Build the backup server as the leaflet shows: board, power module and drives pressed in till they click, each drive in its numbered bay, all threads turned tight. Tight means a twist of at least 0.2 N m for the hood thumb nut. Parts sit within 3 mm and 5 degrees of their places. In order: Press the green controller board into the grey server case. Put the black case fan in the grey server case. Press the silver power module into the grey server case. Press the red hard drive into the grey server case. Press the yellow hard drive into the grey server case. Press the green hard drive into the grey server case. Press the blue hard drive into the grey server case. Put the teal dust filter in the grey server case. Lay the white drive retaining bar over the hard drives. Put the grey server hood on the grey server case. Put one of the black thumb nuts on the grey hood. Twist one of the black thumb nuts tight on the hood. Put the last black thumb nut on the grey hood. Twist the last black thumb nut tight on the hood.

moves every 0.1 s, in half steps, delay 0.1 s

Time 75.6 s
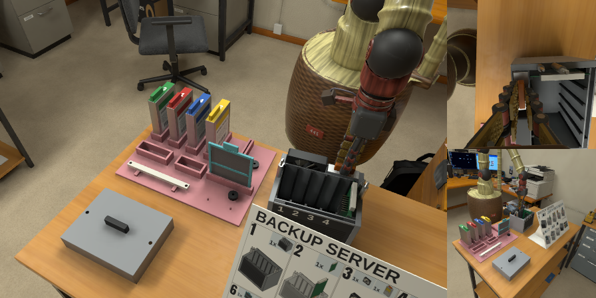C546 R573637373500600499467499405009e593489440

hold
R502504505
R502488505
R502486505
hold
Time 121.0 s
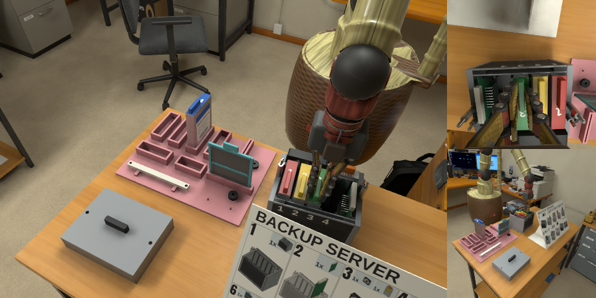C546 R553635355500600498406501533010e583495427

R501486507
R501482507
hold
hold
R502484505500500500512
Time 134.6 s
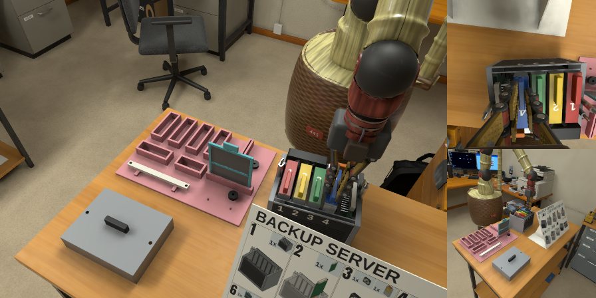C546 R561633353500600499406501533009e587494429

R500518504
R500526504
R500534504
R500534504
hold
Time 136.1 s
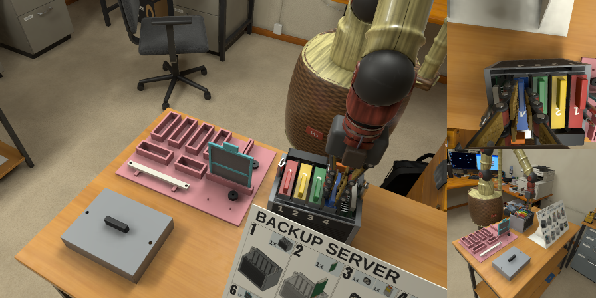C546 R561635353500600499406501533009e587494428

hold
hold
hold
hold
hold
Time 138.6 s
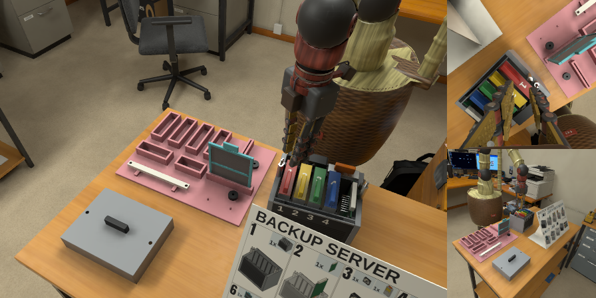C546 R539620369500600499453501589026e583488442

R463492531502538501500
R463494531501538503500
R462494528499536502500
R461494530500536500500
R461492530500538500500
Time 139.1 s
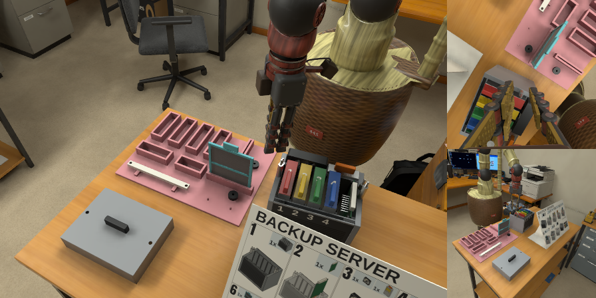C546 R529620376500600499487501599026e580488445

R463494531500538500500
R463494531500538500500
R463494531502538501500
R463496531502538501500
R465504530500536500500
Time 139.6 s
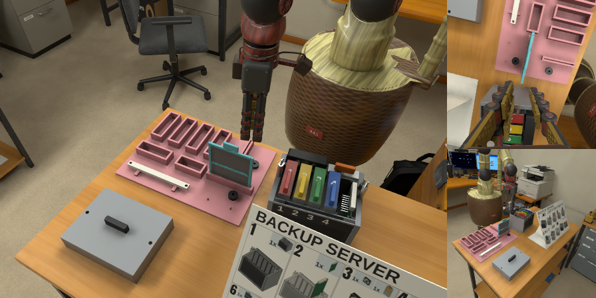C546 R518618384500600499523501597026e576488447

R470514525499532502500
R480528517501520503500
R492536507
R501524503500500500500
R502506501
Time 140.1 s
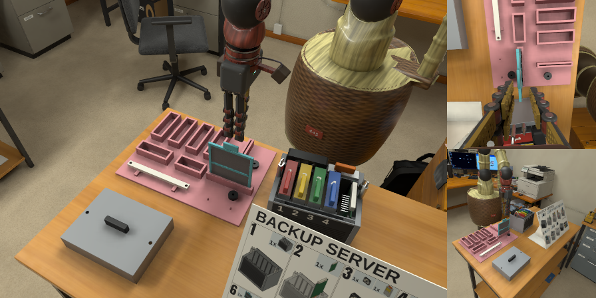C546 R511624389500600499544501590026e571490446

hold
hold
hold
hold
R502498501
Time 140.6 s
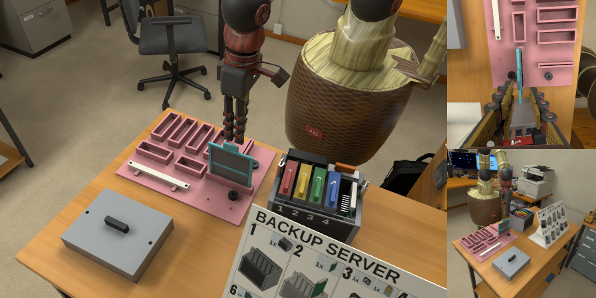C546 R511625389500600499544501590026e571490446

R502498501
hold
hold
R501512503
R501526503
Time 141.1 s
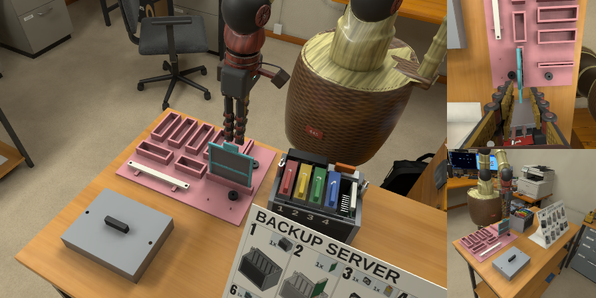C546 R511626388500600499544501590026e571490446

R501532503
R499528502
R501526503
R501522503
R501512503
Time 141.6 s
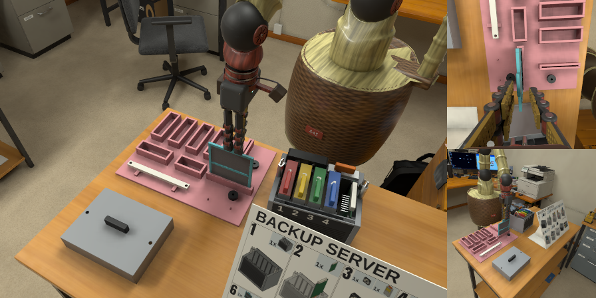C546 R511635388500600499544501590026e568493443

hold
hold
R501496503500500500474
hold
hold
hold
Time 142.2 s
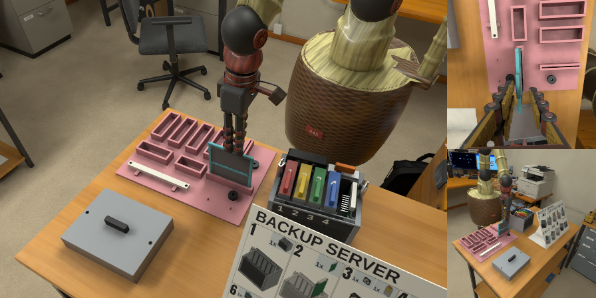C546 R512636388500600499544501590022e567494442

hold
hold
hold
hold
hold
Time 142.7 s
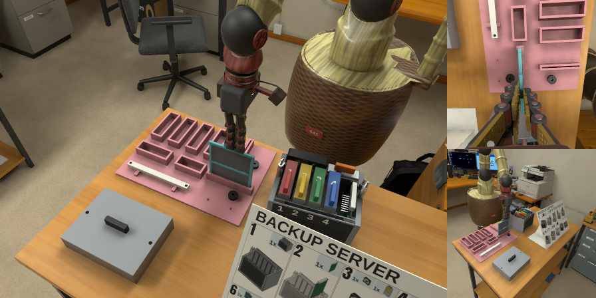C546 R512636388500600499544501590005e567494442

hold
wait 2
R501486503
R501474503
R501468503
R501470503
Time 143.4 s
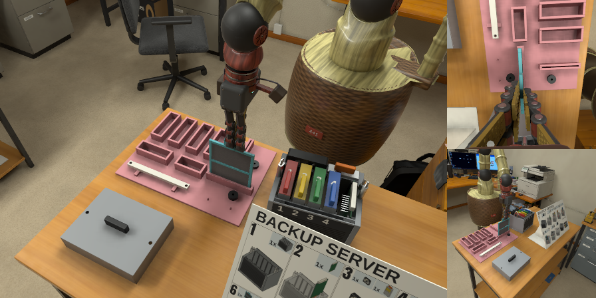C546 R511633388500600499544501590005e568493443

R499468502
R500462500
R501446503
R501428503
R502410496
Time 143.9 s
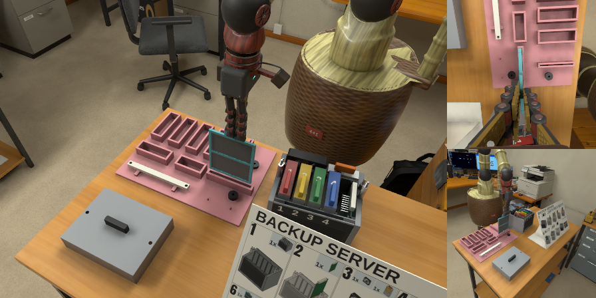C546 R511624388500600499544501590005e572490446

R504400488
R509402473500498500500
R515410456
R524422438500496500500
R534436427501496498500
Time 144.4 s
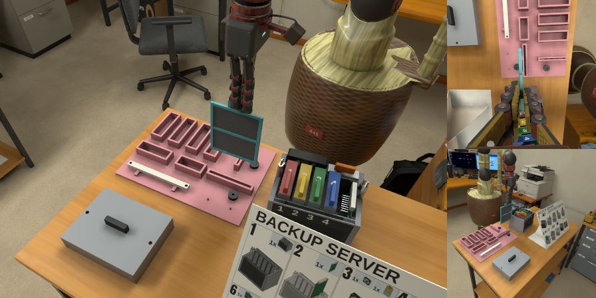C546 R513599383499600498543502590005e580484452

R545452422501494498500
R555464420498494499500
R564470425498494499500
R571470433498494499500
R578470441498494499500
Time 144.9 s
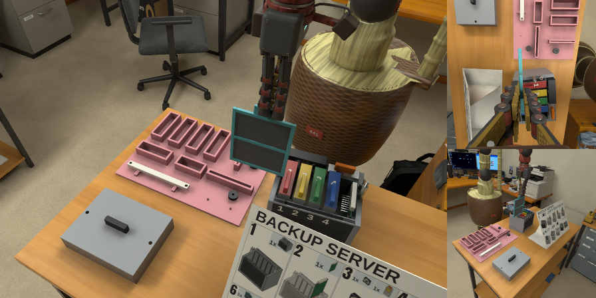C546 R526587362500600500539500592005e582484445

R583474449
R587492458499496497500
R586512466497494496500
R564542478
R538564490498498499500
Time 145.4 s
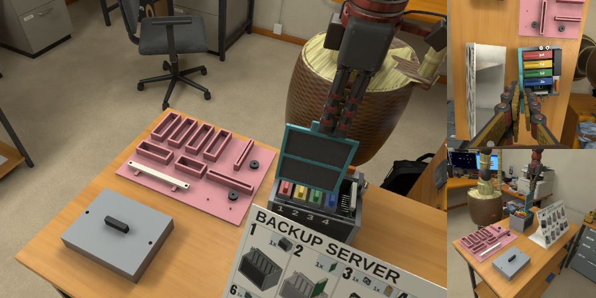C546 R549584347500600499534501594005e589484441

R516564499
R504546502
R500522504
hold
hold
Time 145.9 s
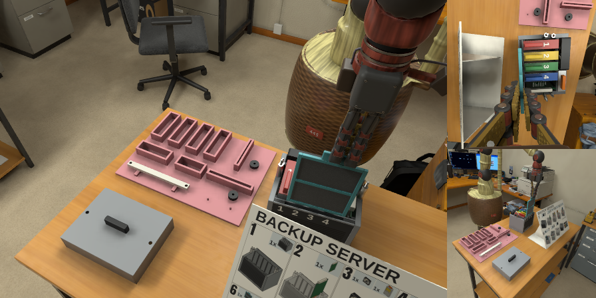C546 R554598346501600499533501594005e589486437

hold
hold
hold
hold
hold
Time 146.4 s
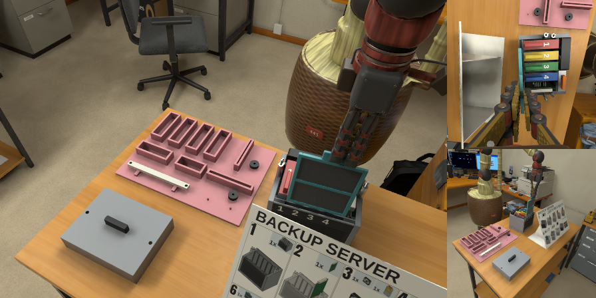C546 R554598346500600499533501594005e589486437

R499496506
hold
hold
hold
R501508503500498500500
R500518504
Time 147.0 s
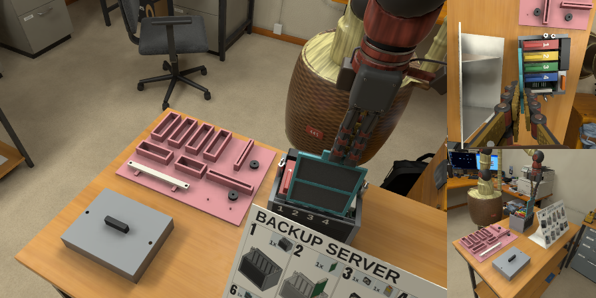C546 R554598346500600499533501594005e589486437

R500520504
R500512504
R500510504
R500508504
R500504504
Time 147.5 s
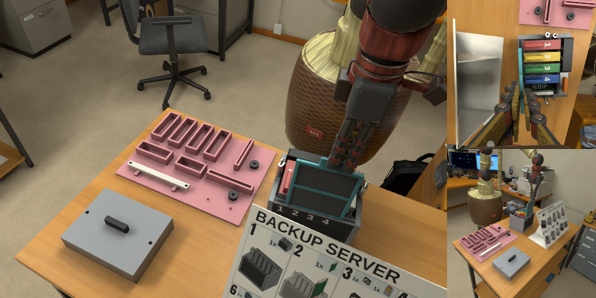C546 R554603346500600499533501595005e588487436

hold
R499496502
hold
R501500503
R500520504
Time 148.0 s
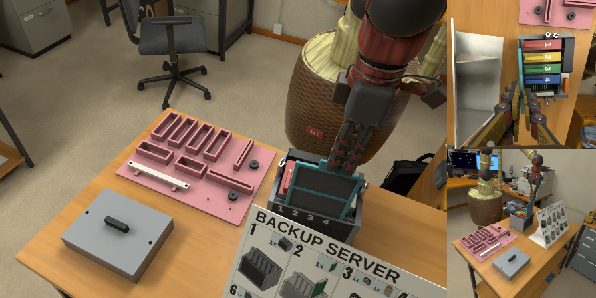C546 R554604346500600499533501595005e588488435

R500544504
R499564502
R499570502
R501572503
R500566504
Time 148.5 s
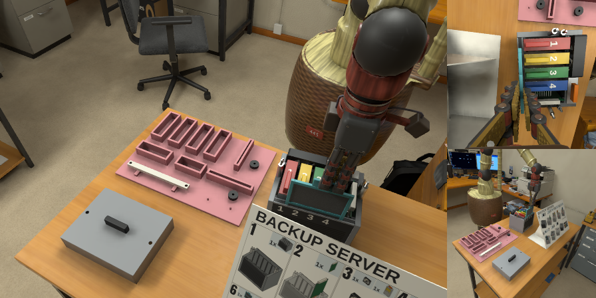C546 R554619346501600499533501595005e586491430

R502554505
R500536504
R500526504
R500520504
R501518503
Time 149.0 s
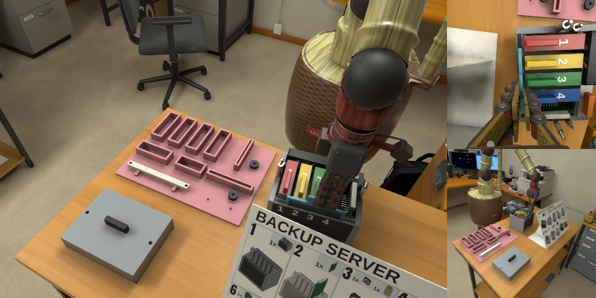C546 R554632346500600499533501595005e584496424

R501516503
hold
R500502504
hold
hold
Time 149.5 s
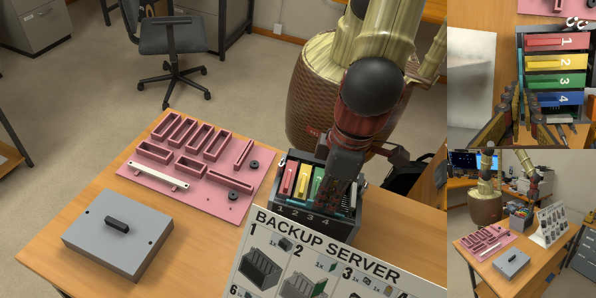C546 R554634346500600498533501595005e583498422

R500502504500500500510
hold
hold
hold
hold
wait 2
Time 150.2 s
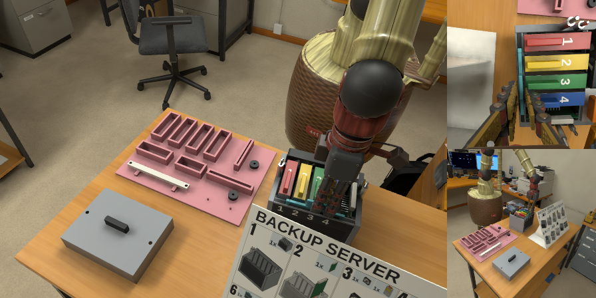C546 R554635346500600499533501595016e583498422

R500496504
hold
hold
R499472502
R496444504500500500512
R478424514
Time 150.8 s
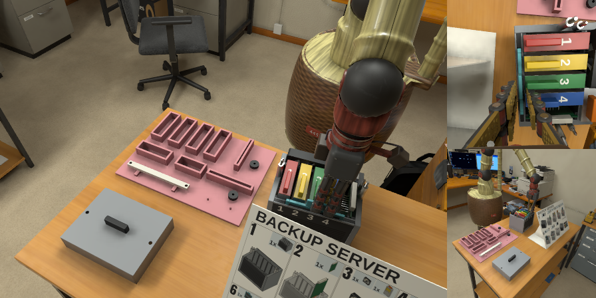C546 R554633346500600499533501595016e583497423

R455428527500502500500
R430460537
R413500546501504498500
R407524548
R407530548502504501500
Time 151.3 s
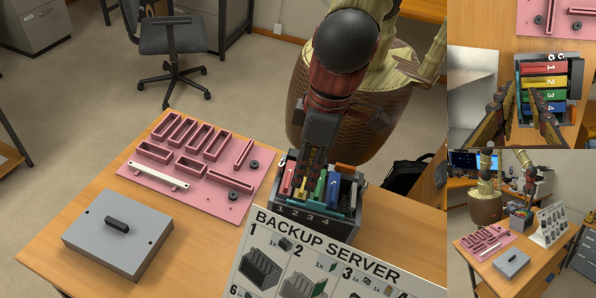C546 R540621353501600498534501594026e580493431

R411532550501504503500
R411530550501504503500
R410530551499504502500
R408530551499504502500
R409532549
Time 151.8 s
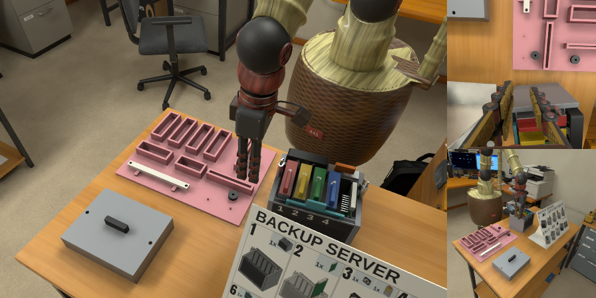C546 R515630366501600498538501593028e567497432

R410532547501504503500
R409530549501504503500
R409530549501504503500
R409530549
R408532546501504503500
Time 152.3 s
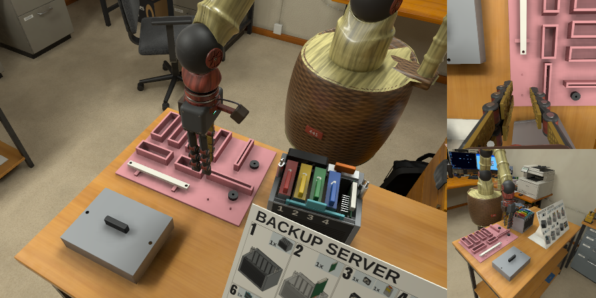C546 R491640379501600499541501591028e552504433

R408532546
R413534546499504502500
R430548539
R451562527500502504500
R476560513
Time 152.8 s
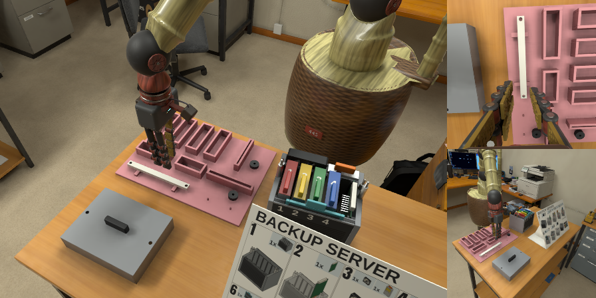C546 R467650391501600498544501590028e537515436

R495544502
R503524499
hold
hold
R503496499500500500500
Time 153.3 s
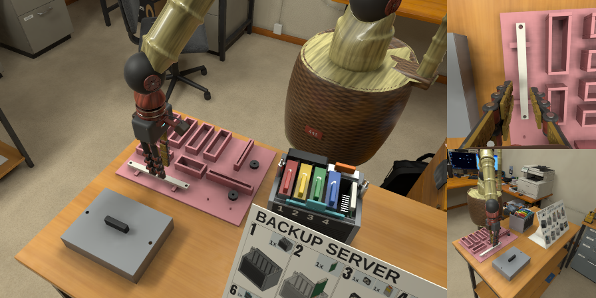C546 R464661392500600499544501590028e532522434

hold
hold
hold
hold
R504496500
R506496501
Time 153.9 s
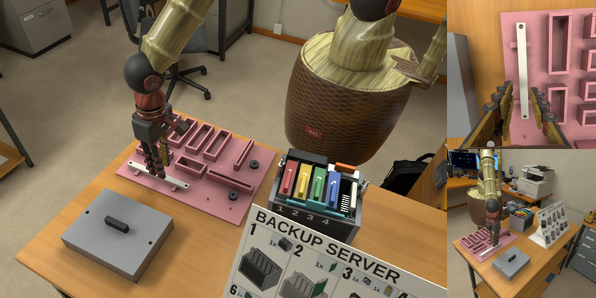C546 R464661392500600499544501590028e532522434

hold
hold
R503494499
hold
R502504501
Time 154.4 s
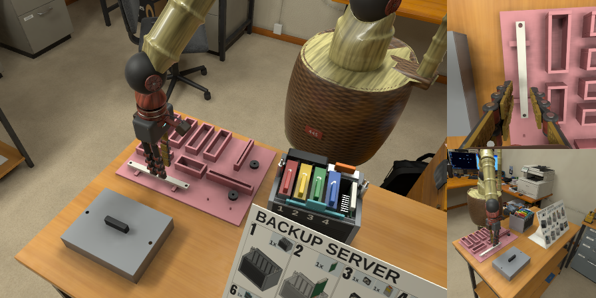C546 R464661392500600499544501590028e532521434

R502524505
R504540506
R503542504
R502532501
R504516502
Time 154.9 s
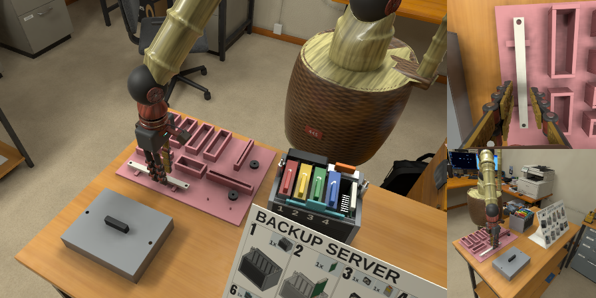C546 R464669393500600499544501590028e530526433

hold
hold
R502496501500500500472
Re490502493
hold
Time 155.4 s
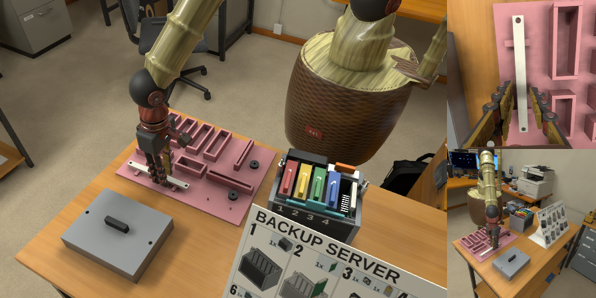C546 R464671393500600499544501590028e529527432

hold
hold
hold
hold
hold
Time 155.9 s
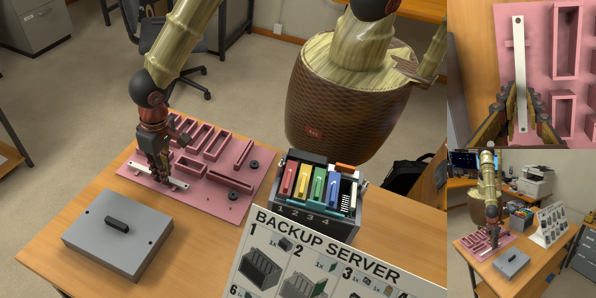C546 R464671393500600499544501590016e528527432

hold
hold
hold
hold
R504484502
R504468500
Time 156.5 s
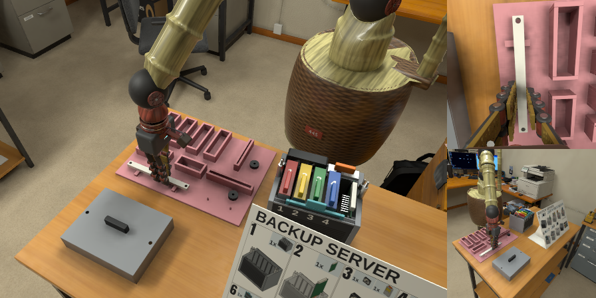C546 R464671393500600499544501590015e528527432

R506446501
R513430502
R526416502500498500500
R541408502
R561412503
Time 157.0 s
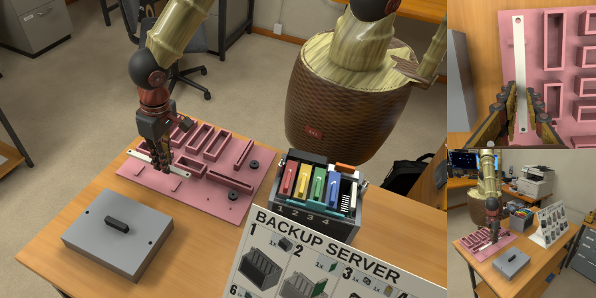C546 R467657393499600499544502590015e535517435

R575422501501498498500
R588436499501496498500
R596448496501496498500
R602456492
R603460491501496498500
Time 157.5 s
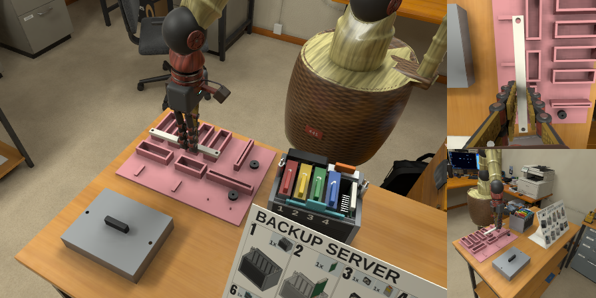C546 R487638393499600498542502591015e553500441

R602460488
R601460485499496497500
R599460480
R598460477501496498500
R598460473
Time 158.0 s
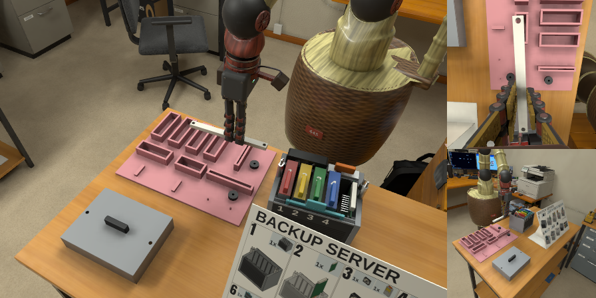C546 R514628389499600498539502592015e572490446

R597460470499496497500
R595460466
R593460466499498497500
R591460460499496497500
R590464458
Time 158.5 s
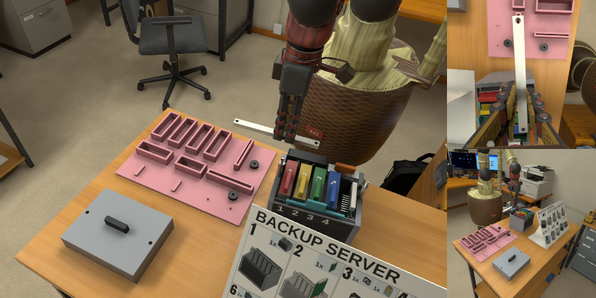C546 R540618380499600499536502593015e587484450

R589476455500496496500
R586492453
R565528463499498497500
R541560476
R519564489
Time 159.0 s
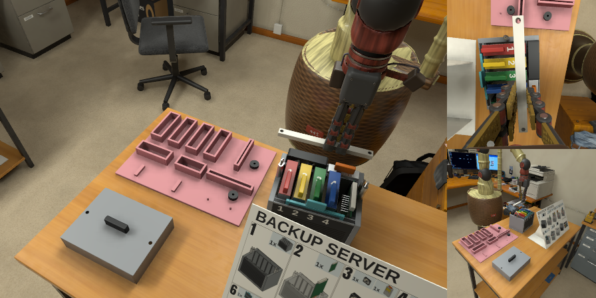C546 R562615368500600499533501594015e593484448

R505548498
R500524504
hold
R501496503
hold
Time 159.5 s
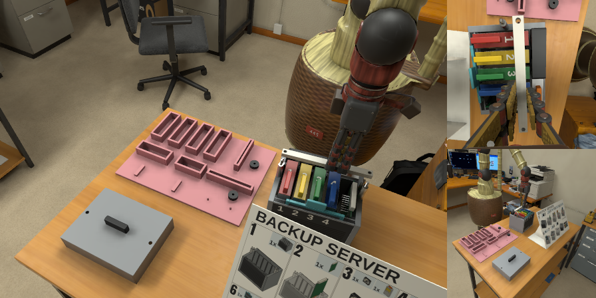C546 R564626367501600498534501594015e591487442

hold
hold
R498496504
R496496504
hold
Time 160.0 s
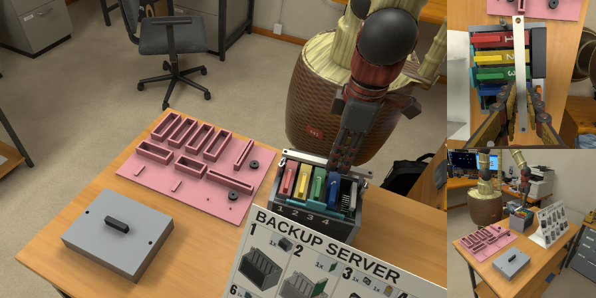C546 R564627367501600498533501594015e591487441

hold
hold
R500508504
R502518505500498500500
R500520504
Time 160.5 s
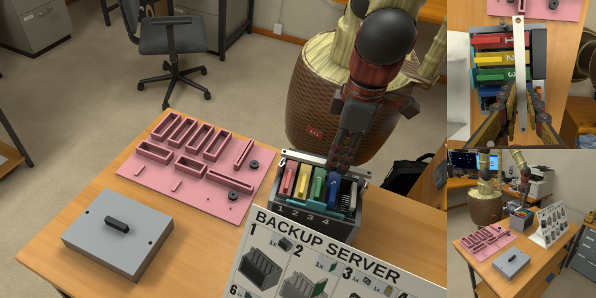C546 R564627367501600498533501594015e591487441

R499514502
R500512504
R500510504
hold
hold
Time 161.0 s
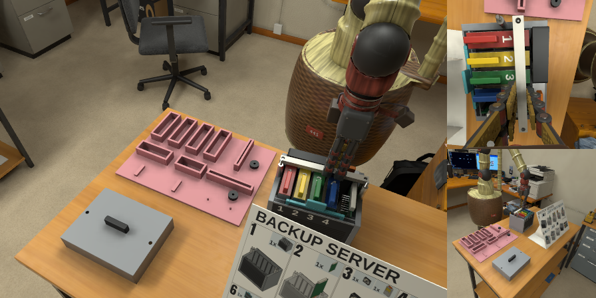C546 R564632367501600499533501595015e590489438

R501496503
hold
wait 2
R499504502
R499512502
R498510504
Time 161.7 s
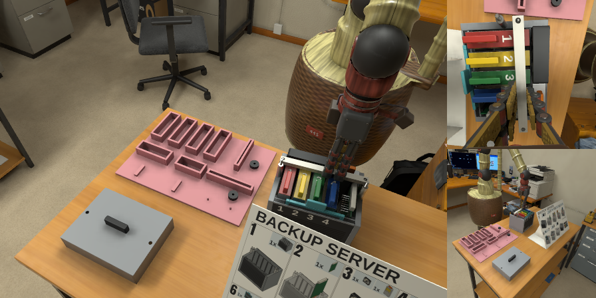C546 R564633367501600499533501595015e589489437

hold
R500502504
hold
R500502504500500500510
R501502503500500500509
hold
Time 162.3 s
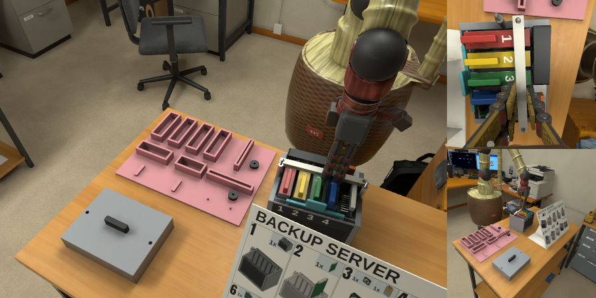C546 R564634367501600498533501594015e589490437

hold
hold
hold
hold
hold
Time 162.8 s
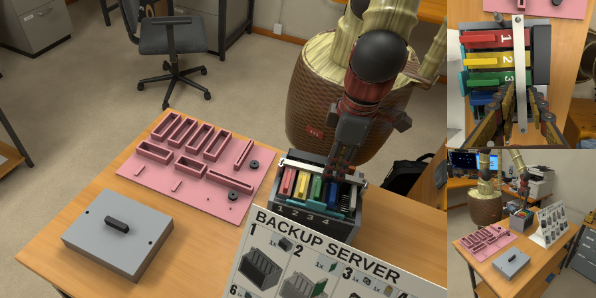C546 R564635367500600499533501594024e589490437

R498472504
R495446502500500500506
R478424500
R458422499
R428446491500502500500
